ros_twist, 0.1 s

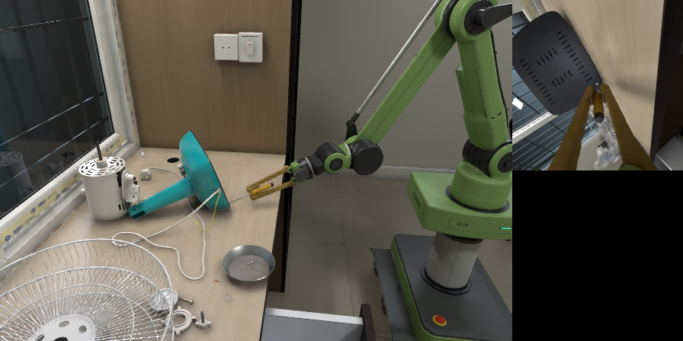R 327 -778 47, 30 -88 -36, 14 41 -90, 10. Camera 1252 -644 606, -88 -12 -46, -13 99 0

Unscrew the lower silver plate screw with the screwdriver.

twist: {linear: {x: 0.007, y: 0.003, z: -0.007}, angular: {x: 0.51, y: -1.57, z: -0.65}}
gripper: {position: 0.000}
